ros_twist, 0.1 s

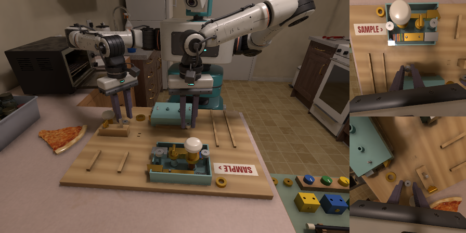R 428 -221 951, 0 0 -100, 87 -49 0, 34. L 452 28 974, 1 0 -100, 27 -96 0, 23. Base. Camera 968 95 1331, -83 -18 -53, -22 98 0

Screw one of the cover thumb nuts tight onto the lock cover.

right_twist: {linear: {x: 0.000, y: 0.000, z: 0.000}, angular: {x: 0.00, y: 0.00, z: 0.00}}
right_gripper: {position: 0.034}
left_twist: {linear: {x: -0.180, y: 0.006, z: 0.040}, angular: {x: 0.02, y: -0.04, z: 1.37}}
left_gripper: {position: 0.017}
cmd_vel: {linear: {x: 0.000, y: 0.000}, angular: {z: 0.00}}
